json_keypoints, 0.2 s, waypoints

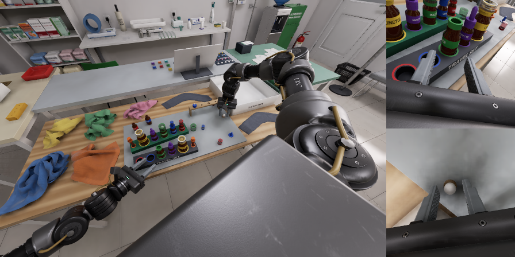R 488 -569 31, 0 0 -100, 72 70 0, 39. L 430 -23 77, 37 -88 -31, -92 -38 0, 48. Base. Head -36 51. Camera 112 -45 637, 51 -37 -78, -59 -81 0
{"right": {"points": [487.6, -569.6, 150.6, 466.7, -589.6, 30.5, 508.9, -548.7, 30.7]}, "left": {"points": [386.3, 82.2, 113.6, 398.8, -36.3, 76.8, 461.4, -10.3, 76.7]}, "base": [0.0, 0.0, 0.000], "head": [-0.627, 0.890]}

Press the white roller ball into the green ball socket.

{"right": {"points": [487.5, -569.6, 150.8, 475.5, -580.9, 30.8, 499.7, -557.4, 30.9]}, "left": {"points": [385.9, 81.3, 114.1, 399.2, -36.9, 76.6, 461.6, -10.4, 76.5]}, "base": [0.0, 0.0, 0.001], "head": [-0.613, 0.891]}
